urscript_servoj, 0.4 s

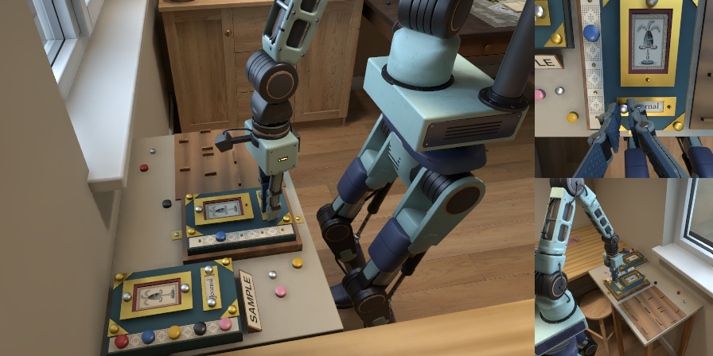R joints -33 35 -10 124 15 22 -3, 385 162 64, 1 0 -100, 23 -97 0, 13. Torso joints 407. Base. Camera 509 729 632, -16 -75 -65, -98 21 0
servoj([-0.5813, 0.6051, -0.1756, 2.1673, 0.2681, 0.3848, -0.0460])
rq_move(232)
set_torso([0.407])
set_base([0.000, 0.000, 0.0000])

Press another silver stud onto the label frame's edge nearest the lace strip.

servoj([-0.5807, 0.5969, -0.1759, 2.1694, 0.2616, 0.3960, -0.0482])
rq_move(204)
set_torso([0.406])
set_base([0.000, 0.000, 0.0001])
